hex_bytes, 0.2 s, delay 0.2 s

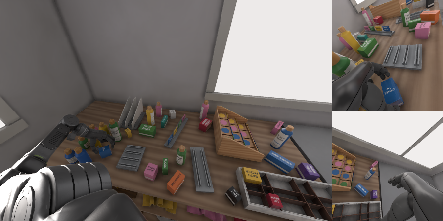R 506 195 228, 0 100 0, 67 0 74, 96, tips 15 -12 123, 21 106 124, 4 106 125, -13 107 122, -28 104 102. L -353 589 431, 12 97 -23, -88 0 -47, 70, tips 15 -5 124, 24 -89 125, 6 -89 125, -10 -40 66, -22 -39 59. Base. Head 42 36. Camera 643, 0 60 80, 100 1 0

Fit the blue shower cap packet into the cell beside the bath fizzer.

8008008008008008000008008008008008008008008008008008008008008008008088117F68008008008947F478C800800869800800868801800800800800800800800800800800800
